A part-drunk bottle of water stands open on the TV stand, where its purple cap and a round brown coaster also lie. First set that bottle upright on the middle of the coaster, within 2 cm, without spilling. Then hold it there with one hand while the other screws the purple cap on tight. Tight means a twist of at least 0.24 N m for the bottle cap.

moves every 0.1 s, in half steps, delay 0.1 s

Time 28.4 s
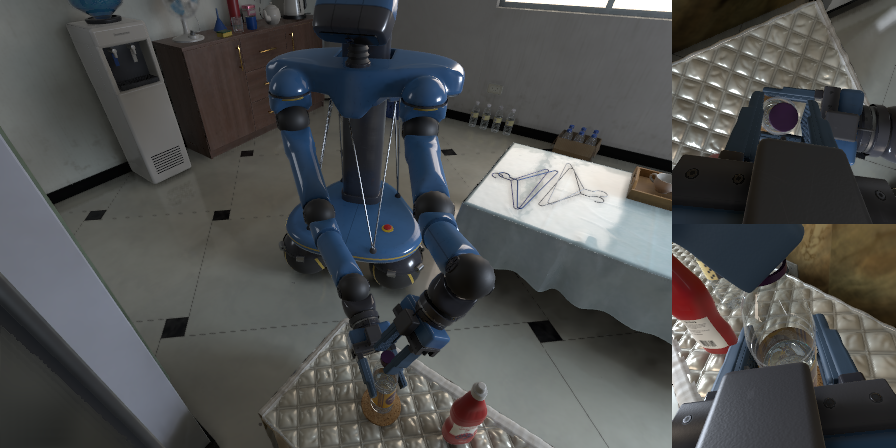C539 R521681331528527408404499471055e481668461 L518659335445582484471500596039e555635421

L501496498500476500500
L502500497499458502500
L502500497500442500500
L502500497500428500500
L503500495500418500500
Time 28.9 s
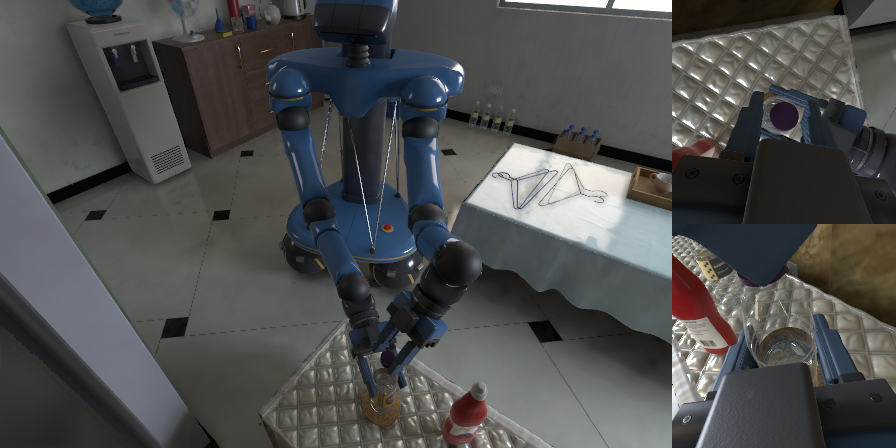C539 R521681331528527408404499471055e481668461 L518658335455582465438500579039e551652425

L506502494500414500500
L505500496500412500500
L505500498500412500500
L507498499500410500500
L509500500500410500500
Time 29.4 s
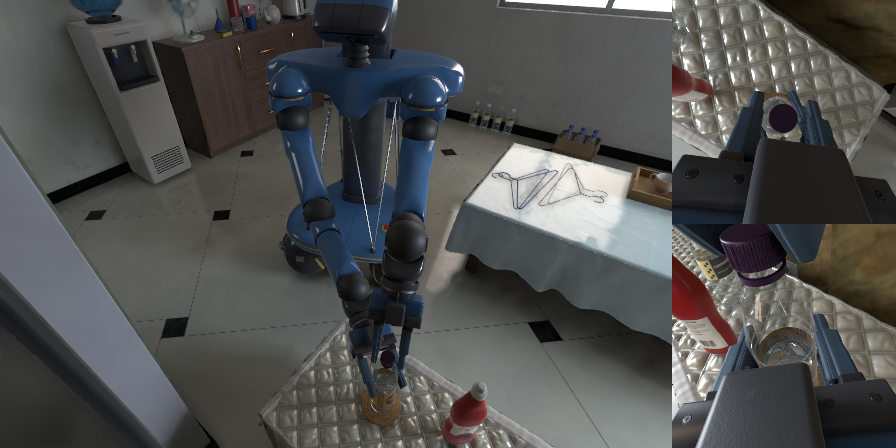C539 R521681331528527408404500471055e481668461 L520658334495582443400500508039e538657430

L506500501501412498500
L505500503501420498500
L505498503500430500500
L505498503500444500500
L503498502500460500485
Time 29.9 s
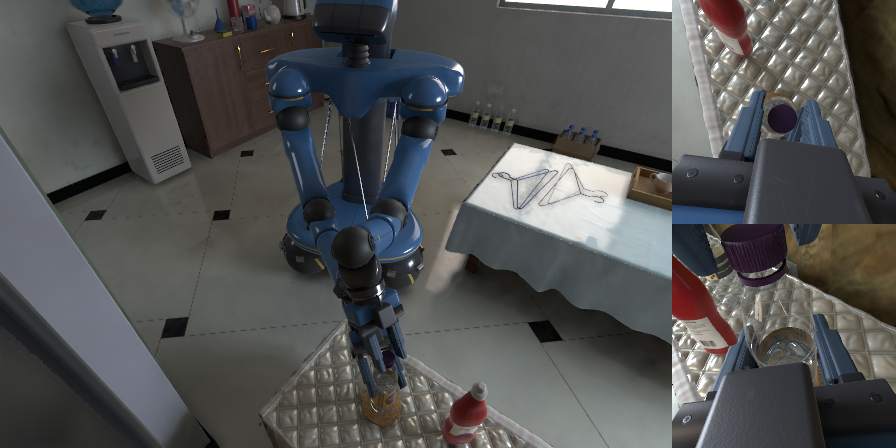C539 R521681331528527408404500471055e481668461 L521658334535582455421500438039e528640428

L501500503500478500500
hold
L500500500
hold
hold
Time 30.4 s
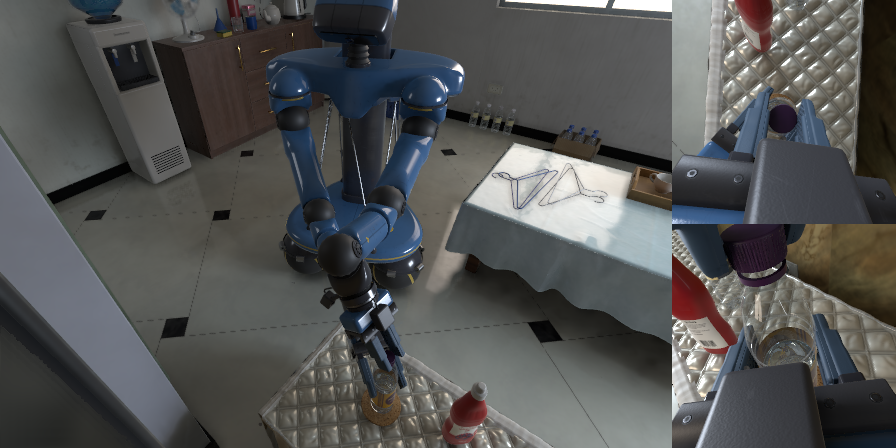C539 R521681331528527408404499471055e481668461 L521658335542582460431500428027e527635428

hold
L500500500500508500495
L498500499500518500500
L499500497500532500500
L497500496500546500500
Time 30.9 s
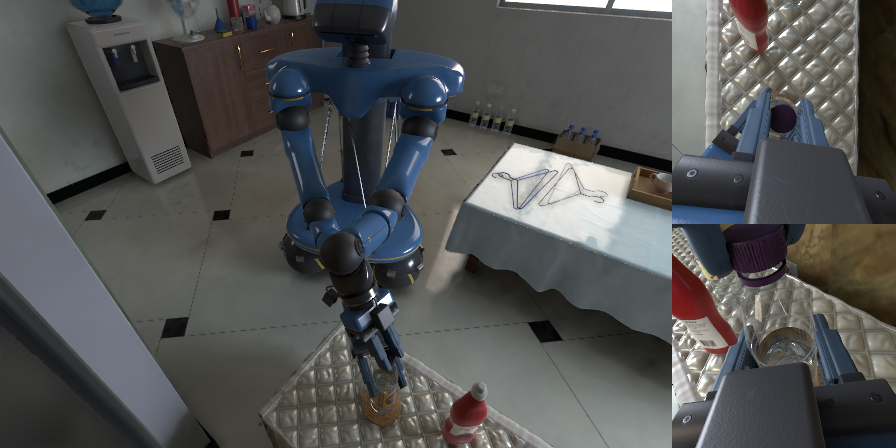C539 R521681331528527408404500471055e481668461 L521658334538582457424501435027e528642429

L497500498499556502500
L497500498500564500500
L497500498500566500500
L494500499500566500500
L494500499500566500500
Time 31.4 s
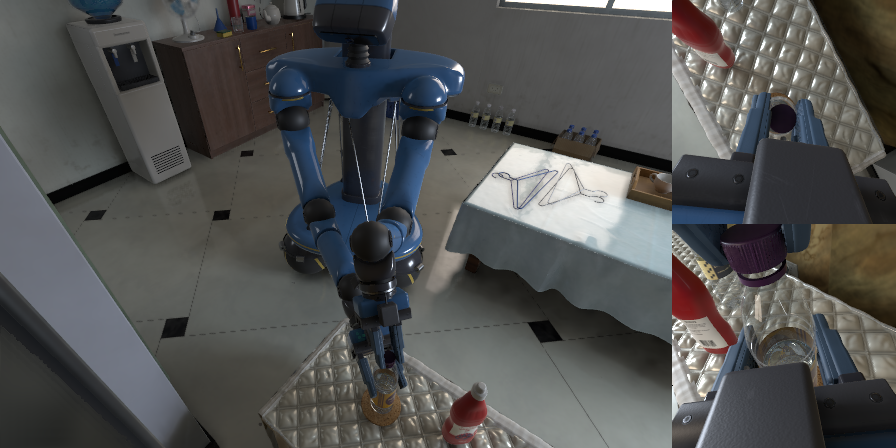C539 R521681331528527408404499471055e481667461 L520658334508582443401500486027e537656430

L495500502500566500500
L495500502500566500500
L495500502500568500500
L496500503502568501500
L496500503502566501500
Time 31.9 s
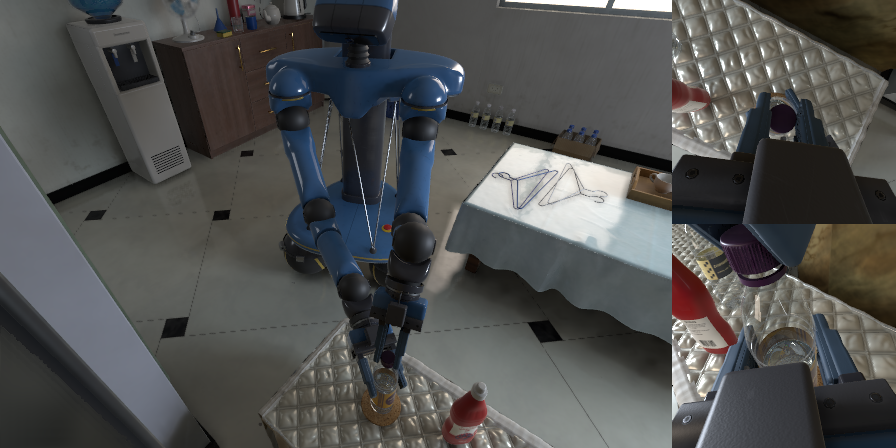C539 R521681330528527408404499471055e481667461 L518659334472582449412500548027e548656428

L498500503500566500500
L497500505500566500500
L498500503500560500500
L500500504501552498500
L501500503501538498500
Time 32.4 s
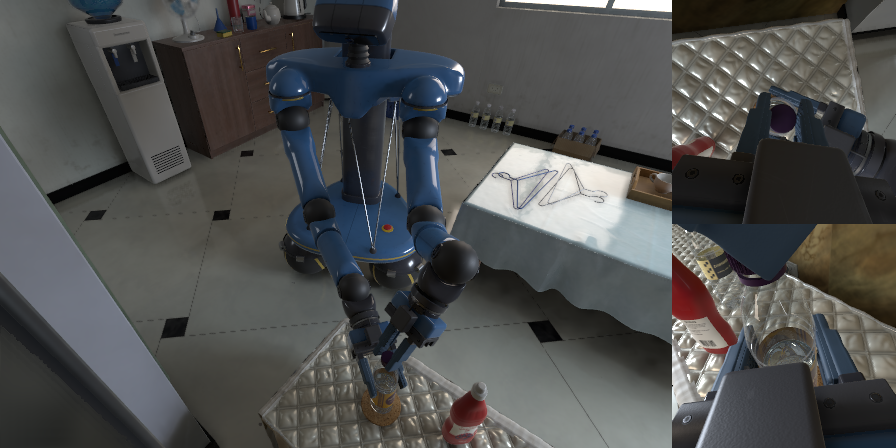C539 R521681330528527408404499471055e481667461 L517659335448581474455500589027e554642422

L501500503500526500500
L502500501500514500500
hold
hold
L502500501503500499512
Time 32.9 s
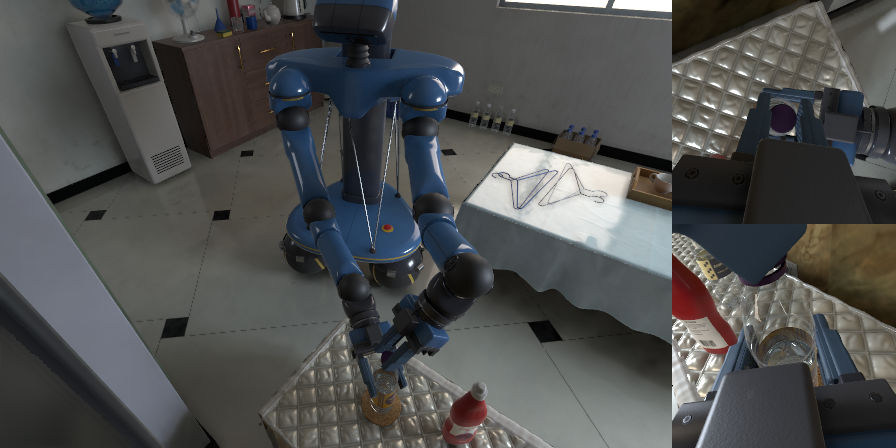C539 R521681330528527408404499471055e481667461 L517659336445581483471501596027e555636421

hold
hold
hold
L500500500500498500500
L498500499500488500500
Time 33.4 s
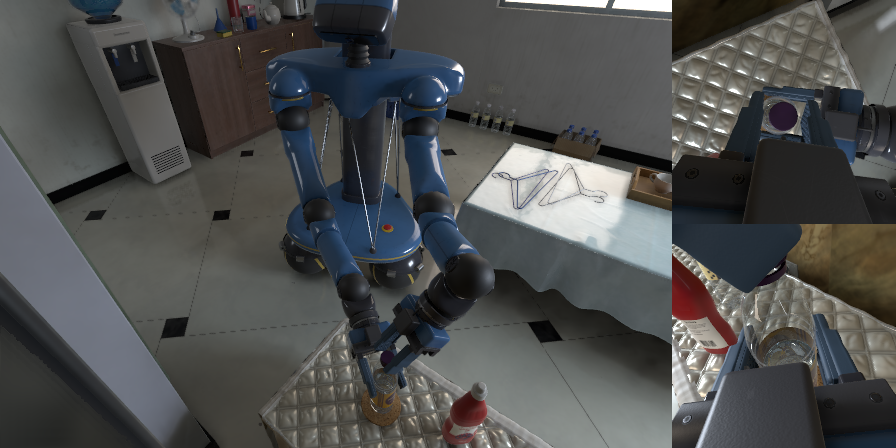C539 R521681331528527408404500471055e481668461 L518659336445582483471500596039e555636421

L499498497500476500500
L499498497502460501500
L502500497502444501500
L503502495501432498500
L505500496501424498500
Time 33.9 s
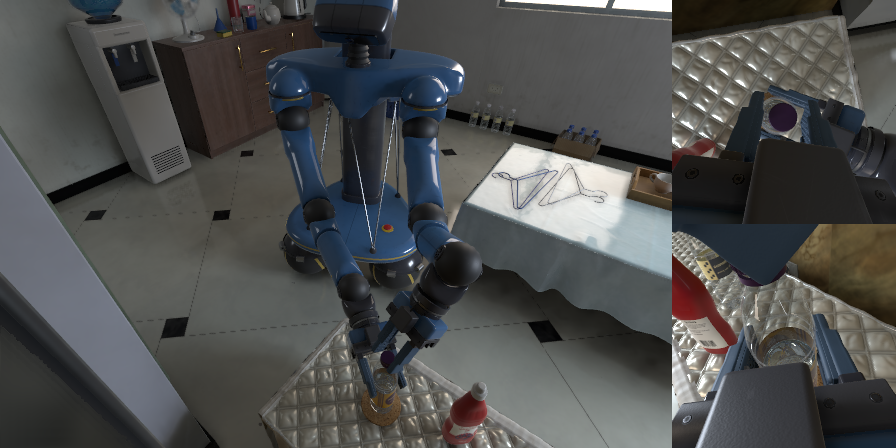C539 R521681331528527408404500471055e481668461 L518658335454582465439499579039e551651425

L504500497500422500500
L505500496500422500500
L505500496500422500500
L505500498500422500500
L506500501500422500500
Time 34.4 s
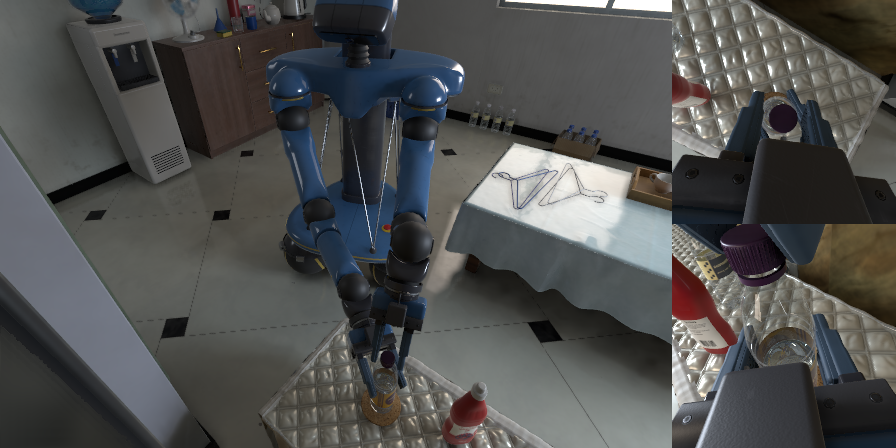C539 R521681331528527408404500471055e481668461 L519658334489582444402499517039e540657430

L506500501500424500500
L506498501500426500500
L506500501500432500500
L505498503498446499500
L503498502498460499484
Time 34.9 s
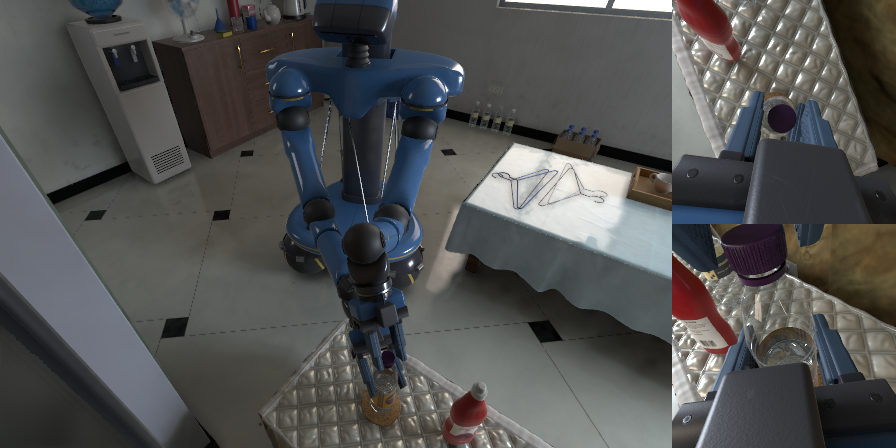C539 R521681331528527408404500471055e481668461 L521659334527582449412499452039e530647429

L502500501500478500500
hold
hold
L500500500500500500500
hold
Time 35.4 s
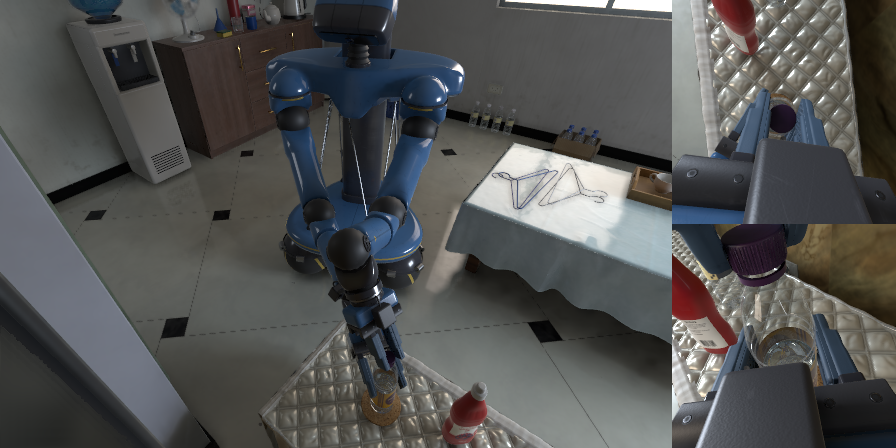C539 R521681331528527408404500471055e481668461 L521658334534582453420499440027e528644429

L500500500500500500494
L500500500500508500500
L498500499500518500500
L498500499500532500500
L497500498500546500500
